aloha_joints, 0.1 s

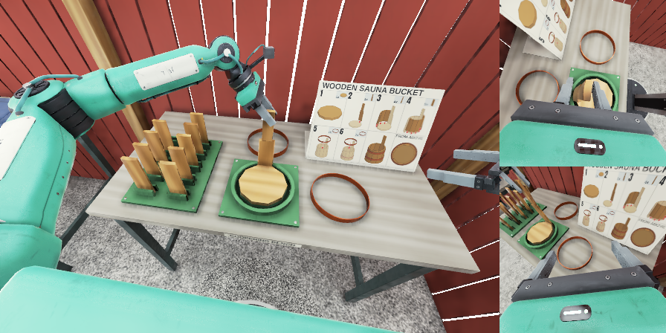R joints 122 101 -115 127 -74 43 -19, 495 -388 1064, 64 55 -54, 64 -77 -1, 110. L joints 91 33 -83 90 -67 65 -36, 632 21 1058, 0 -63 -77, -100 0 0, 38. Torso joints 598. Base. Camera 130 11 1389, 66 10 -74, 15 -99 0
[1.593, 0.578, -1.445, 1.579, -1.169, 1.134, -0.633, 0.34, 2.137, 1.768, -2.010, 2.208, -1.290, 0.757, -0.334, 1.00, 0.598, 0.000, 0.000, 0.000]

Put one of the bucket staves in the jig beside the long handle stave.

[1.623, 0.607, -1.422, 1.579, -1.141, 1.178, -0.631, 0.34, 2.137, 1.769, -2.010, 2.208, -1.291, 0.757, -0.334, 1.00, 0.598, 0.000, 0.000, 0.000]
